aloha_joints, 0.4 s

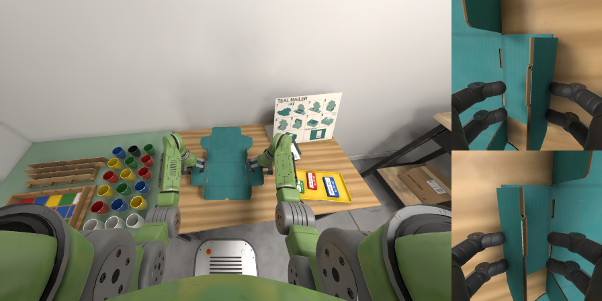R joints 6 -9 57 47 154 119 45, 510 -179 47, 0 25 -97, -1 97 25, 47, tips 19 -32 132, 18 31 131, -18 31 131, -18 -31 131. L joints 4 1 29 73 147 130 43, 508 166 47, 0 -24 -97, -1 97 -24, 48, tips 19 32 132, 18 -32 131, -18 -32 131, -18 31 130. Torso joints 765. Base. Head 0 54. Camera 107 0 802, 58 0 -81, 0 -100 0
[0.071, 0.025, 0.503, 1.277, 2.571, 2.276, 0.742, 0.38, 0.019, 0.032, 0.132, 0.018, -0.032, 0.131, -0.018, -0.032, 0.131, -0.018, 0.031, 0.130, 0.103, -0.152, 0.989, 0.826, 2.690, 2.080, 0.779, 0.37, 0.019, -0.032, 0.132, 0.018, 0.031, 0.131, -0.018, 0.031, 0.131, -0.018, -0.031, 0.131, 0.765, 0.000, 0.000, 0.000, 0.002, 0.949]

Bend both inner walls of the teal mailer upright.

[0.027, 0.011, 0.565, 1.317, 2.576, 2.398, 0.749, 0.37, 0.019, 0.030, 0.131, 0.018, -0.032, 0.131, -0.018, -0.032, 0.131, -0.018, 0.031, 0.131, 0.056, -0.182, 1.058, 0.871, 2.703, 2.187, 0.797, 0.37, 0.018, -0.031, 0.132, 0.018, 0.032, 0.131, -0.018, 0.032, 0.131, -0.018, -0.030, 0.131, 0.765, 0.000, 0.000, 0.000, 0.002, 0.949]
